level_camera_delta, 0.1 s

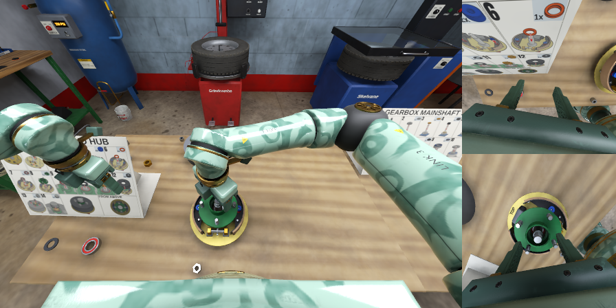R -37 420 187, 1 100 0, 69 -1 -72, 68. L -347 394 209, -1 100 0, 96 0 -28, 58. Base. Head 0 50. Camera 582, 0 77 64, 100 0 0

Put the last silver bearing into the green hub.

R502499499500500500500 L502499499500500500500 B488481495
